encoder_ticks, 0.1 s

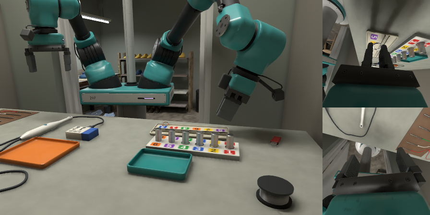R joints -22 34 112 -26 46 24, 566 -100 172, 0 0 -100, 31 -95 0, 94. L joints 17 46 77 2 60 66, 659 438 56, -3 -39 -92, 100 -9 0, 19. Camera 1236 352 217, -96 -14 -25, -14 99 -2
1795,2429,3318,1749,2568,2326,94,2246,2576,2920,2076,2726,2804,19

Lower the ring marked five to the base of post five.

1795,2430,3318,1749,2568,2325,94,2190,2581,2924,2007,2702,2883,13
